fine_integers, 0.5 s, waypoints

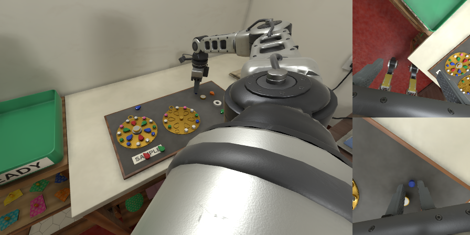R 309 -668 822, 0 0 -100, 26 -97 0, 26. L 463 -12 1089, 0 0 -100, 0 -100 0, 110. Base. Head -60 45. Camera 81 -70 1250, 35 -61 -71, -87 -50 0
30883,-66796,82221,-31136,-4144,24,2642,46255,-1236,108901,31415,6,1,11000,0,0,0,-10466,7871

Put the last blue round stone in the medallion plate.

30921,-66905,80653,-31156,-4134,15,2642,46248,-1251,108894,31417,2,-1,11000,-1,-2,1,-10455,7870
